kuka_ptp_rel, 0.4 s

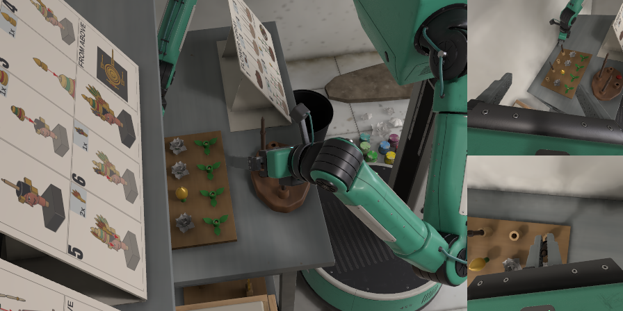R joints 84 24 -122 73 71 -41 -121, 735 -171 135, 38 4 -93, 11 -99 0, 8. L joints 27 45 10 121 -91 90 -49, 533 309 522, 48 -69 -55, -87 -25 -43, 110. Torso joints 781. Camera 728 1007 1467, -13 -60 -79, -96 27 -5

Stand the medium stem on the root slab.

R: PTP_REL {A1 4.85, A2 2.56, A3 -0.31, A4 7.81, A5 -0.40, A6 -2.71, A7 1.97}
R: GRIP(0.0)
L: PTP_REL {A1 -0.15, A2 -0.04, A3 0.03, A4 0.03, A5 -0.06, A6 -0.05, A7 -0.08}
SET_torso({t1 0.9})
